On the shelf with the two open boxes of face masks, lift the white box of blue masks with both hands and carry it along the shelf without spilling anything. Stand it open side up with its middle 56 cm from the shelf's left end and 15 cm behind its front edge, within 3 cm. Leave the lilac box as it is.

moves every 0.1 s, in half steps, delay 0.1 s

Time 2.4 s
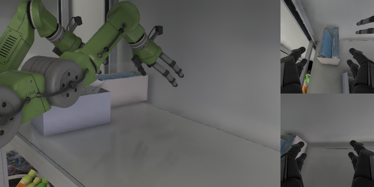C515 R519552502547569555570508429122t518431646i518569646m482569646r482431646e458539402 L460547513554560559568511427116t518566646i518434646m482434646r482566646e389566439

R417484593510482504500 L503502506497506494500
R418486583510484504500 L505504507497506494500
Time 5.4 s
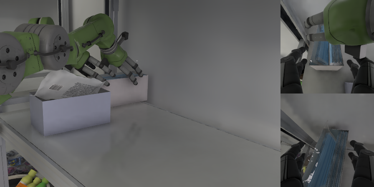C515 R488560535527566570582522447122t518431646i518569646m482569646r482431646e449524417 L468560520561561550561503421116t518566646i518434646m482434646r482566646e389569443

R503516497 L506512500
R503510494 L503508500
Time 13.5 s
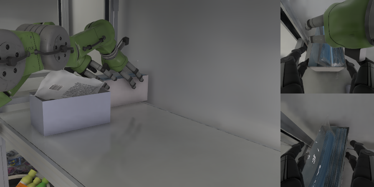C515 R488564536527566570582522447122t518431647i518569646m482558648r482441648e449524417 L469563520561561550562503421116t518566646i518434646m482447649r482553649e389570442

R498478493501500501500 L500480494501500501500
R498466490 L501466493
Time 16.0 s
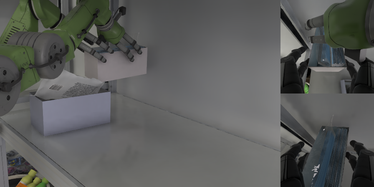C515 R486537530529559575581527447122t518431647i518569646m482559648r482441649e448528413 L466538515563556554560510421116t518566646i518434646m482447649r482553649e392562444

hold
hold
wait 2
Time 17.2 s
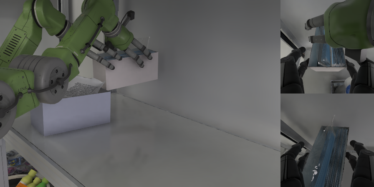C515 R496540516536557574577526442122t518431647i518569646m482559648r482441649e450539406 L475542503568553551555510417116t518566646i518434646m482447649r482554649e393565439

R550504416501512499500 L544504426501512499500
R549502414500512500500 L545502425501514499500
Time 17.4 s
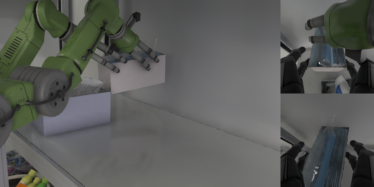C515 R502541508540556573575526439122t518431647i518569646m482558648r482441649e452544402 L481543496570553548551510415116t518566646i518434646m482448649r482554649e394566436

R547502413500512500500e511524456 L544502423500514500500e508504488
R546502412500514500500 L541500423500514500500e515498478
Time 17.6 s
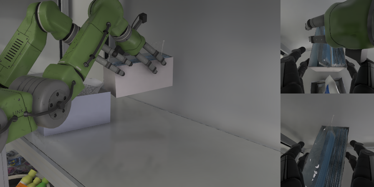C515 R507541499543556571572526436122t518431647i518569646m482559648r482441649e453548397 L485543488572552545547511412116t518566646i518434646m482448649r482554649e395567433

R544502410500514500500 L541500423500514500500
R542502411499514501500 L538500423501516501500
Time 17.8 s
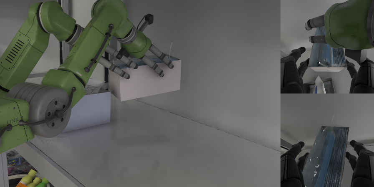C515 R513541489547556569568527432122t518431647i518569646m482558648r482441649e454551392 L490543480574553541542511410116t518566646i518434646m482448649r482554649e397567430

R539502411499514501500 L535500424501516501500
R536502411499512501500 L534500422499514501500
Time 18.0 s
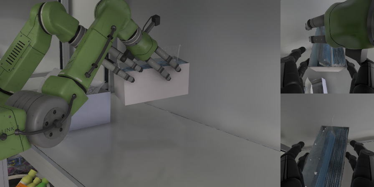C515 R517542480550556566564527428122t518431647i518569646m482558648r482441649e455554387 L494544471576553537537512408116t518566646i518434646m482448649r482554649e398567428

R533506408499512501500 L531502419499514501500
R530506405499514501500 L526502418499516501500
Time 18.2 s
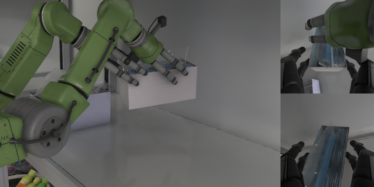C515 R521542470552557563561527425122t518431647i518569646m482559648r482441649e456556383 L498544463578554533532511406116t518566646i518434646m482448649r482554649e399567425

R524508406499514501500 L522506417499516501500
R517510404499514501500 L516506417499514501500
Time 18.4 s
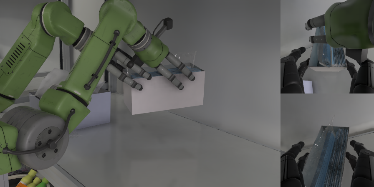C515 R525543460555557560556528422122t518431647i518569646m482558648r482441649e456559378 L501545454579554529527511404116t518566646i518434646m482448649r482554649e400567423

R509512405496512502500 L508508415499514501500
R503514405497512503500 L499510415499512501500
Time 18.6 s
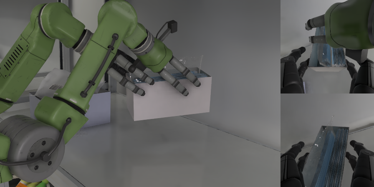C515 R527545450558558557552528419122t518431647i518569646m482558648r482441649e455561373 L503546445580555525522511403116t518566646i518434646m482448649r482554649e401567420

R492516405497510503500 L491514415497512503500
R485520407497508503500 L485516416497510503500
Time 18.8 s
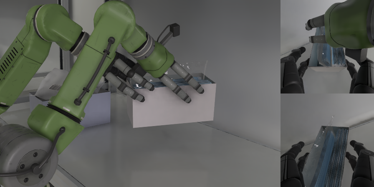C515 R527547440560559554548528417122t518431647i518569646m482558648r482441649e454564368 L502547436580556521518511402116t518566646i518434646m482448649r482554649e400568417

R478518412497506503500 L477514419497508503500
R473518418497504503500 L471514422497506503500
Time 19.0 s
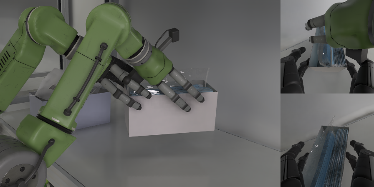C515 R525549430561560552545528415122t518431647i518569646m482558648r482441649e451567362 L501549426580557518515510402116t518566646i518434646m482448649r482554649e398569413

R467516426494502503500 L467512426496502504500
R466514433494498503500 L467510432
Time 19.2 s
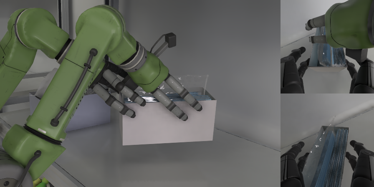C515 R522551421561561551544528414122t518431647i518569646m482558648r482441649e447569356 L498551418580558516513510401116t518566646i518434646m482448649r482554649e395570411

R466512442494496503500 L468508438496498504500
R468512449494494503500 L468510443494494503500
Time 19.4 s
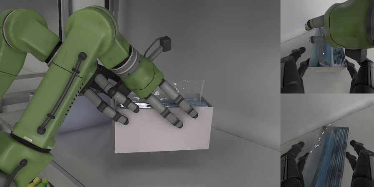C515 R519552414560563550544527414122t518431647i518569646m482558648r482441649e443571352 L494552411579559516513509401116t518566646i518434646m482448649r482554649e393571408

R470516459493492502500 L470514453494492503500
R473522467494490500500 L476520461496492502500
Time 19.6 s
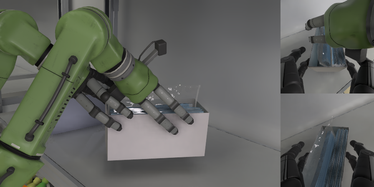C515 R516554409558564550545526415122t518431647i518569646m482558648r482441649e440572348 L491553405578560517516507402116t518566646i518434646m482448649r482554649e391571406

R479528478494492500500 L482526472494494500500
R485530486 L487528485496496499500
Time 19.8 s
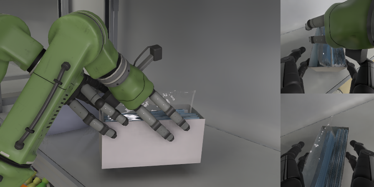C515 R513557406556565551548524416122t518431647i518569646m482558648r482441649e437573345 L489556401577561518519505402116t518566646i518434646m482448649r482554649e389572404

R491528495497496500500 L491528495
R494524497 L494524497
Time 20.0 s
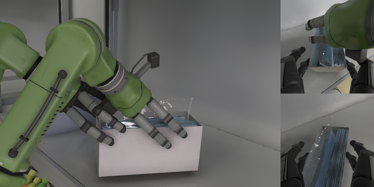C515 R512560405555566551549523416122t518431647i518569646m482558648r482441649e435574343 L488559400577561518520504402116t518566646i518434646m482448649r482554649e387574404

R496520499 L496520499499500501500
R496512499 L497512500
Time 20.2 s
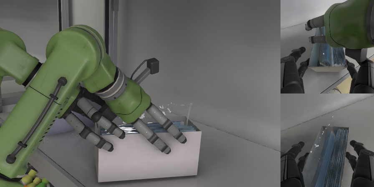C515 R512563405555566551549523416122t518431647i518569646m482558648r482441649e434576342 L488562400577561518520504402116t518566646i518434646m482448649r482554649e385575404

R496506499499498499500 L497506500
R497502500
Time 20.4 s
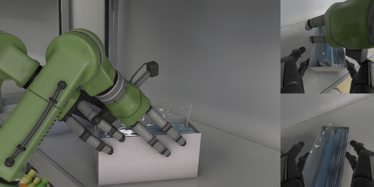C515 R512564404555566551550523416122t518431647i518569646m482558648r482441648e433576342 L488563400577562518520503402116t518566646i518434646m482448649r482554649e385576404

hold
hold
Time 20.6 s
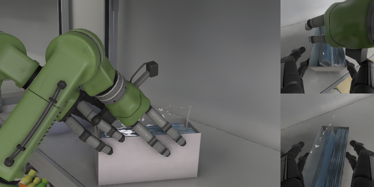C515 R512564405555566550550522416122t518431647i518569646m482558648r482441648e433576342 L488563400577562518520503402116t518566646i518434646m482448649r482554649e385576404

hold
hold
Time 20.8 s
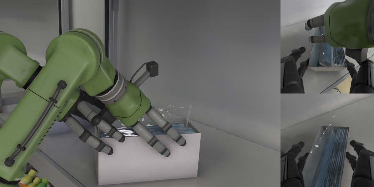C515 R512564405555566550550522416122t518431647i518569646m482558648r482441648e433576342 L488563400577562518520503402116t518566646i518434646m482448649r482554649e385576404

hold
hold
R497502500500500500500m500513498r500488498 Lm500504500r500495500
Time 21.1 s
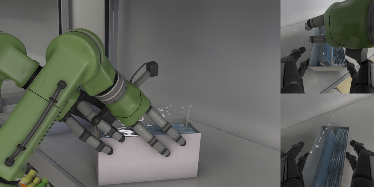C515 R512564405555566550550522416122t518431647i518569646m482558648r482441648e433576342 L488563400577562518520503402116t518566646i518434646m482448649r482554649e385576404

Rm500515497r500486497 Lm500500501r500500501
Rm500516496r500486496 Lt500501500i500499500m500499500r500501500
